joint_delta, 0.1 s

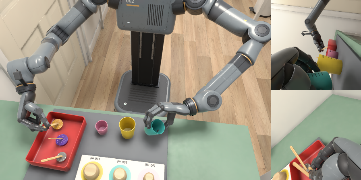R joints 26 47 -8 98 61 -61 88, 696 -270 107, 30 85 -43, 76 -49 -43, 0, tips 17 40 123, 24 52 125, 6 51 124, -14 43 56. L joints 49 73 -72 103 17 26 13, 618 106 76, 67 -47 -57, 18 85 -49, 39, tips 17 -18 124, 26 -72 125, 6 -74 125, -15 -73 121. Torso joints 510. Camera 976 98 752, -60 -10 -79, -17 99 0

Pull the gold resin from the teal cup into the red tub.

R500499499498500501499500t500499500i500501500m500501500r500500500 L485496539527547453530485t505457484i498523493m500515496r500506499
